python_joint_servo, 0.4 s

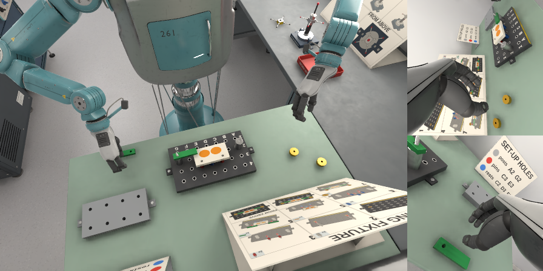R joints 25 69 -47 130 24 -64 64, 413 -293 46, 0 0 -100, 100 -2 0, 28, tips 15 25 124, 24 68 126, 6 68 125. L joints 80 83 -87 121 82 -30 -29, 473 297 162, 38 5 -92, -47 87 -15, 38, tips 15 -20 124, 24 -73 125, 6 -73 125. Torso joints 306. Base. Camera 786 -77 719, -50 9 -86, 25 97 -4
right.servo_j([0.441, 1.197, -0.814, 2.268, 0.415, -1.123, 1.120])
right.gripper.move(0.028)
right.move_thumb(0.015, 0.025, 0.124)
right.move_index(0.024, 0.068, 0.126)
right.move_middle(0.006, 0.068, 0.125)
left.servo_j([1.405, 1.446, -1.515, 2.113, 1.435, -0.522, -0.507])
left.gripper.move(0.038)
left.move_thumb(0.015, -0.020, 0.124)
left.move_index(0.024, -0.073, 0.125)
left.move_middle(0.006, -0.073, 0.125)
torso.move(0.306)
base.move(0.000, 0.000, 0.000)

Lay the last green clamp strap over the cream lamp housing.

right.servo_j([0.445, 1.191, -0.815, 2.259, 0.418, -1.122, 1.113])
right.gripper.move(0.029)
right.move_thumb(0.015, 0.024, 0.125)
right.move_middle(0.006, 0.069, 0.125)
left.servo_j([1.405, 1.438, -1.516, 2.103, 1.437, -0.523, -0.509])
base.move(-0.049, 0.000, 0.002)
